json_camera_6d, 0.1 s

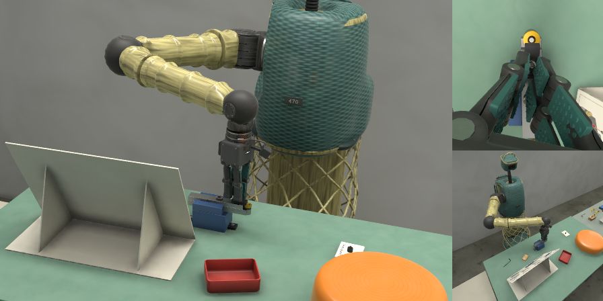R 23 105 1789, -5 92 39, -55 30 -78, 9. Camera 902, 4 -92 -39
{"arm": {"position": [0.023, 0.105, 1.789], "rotation": [0.833, 0.257, -0.491, -0.551, 0.302, -0.777], "gripper": 0.009}}

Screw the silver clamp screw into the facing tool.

{"arm": {"position": [0.028, 0.104, 1.794], "rotation": [0.521, 0.363, -0.773, -0.852, 0.168, -0.495], "gripper": 0.000}}
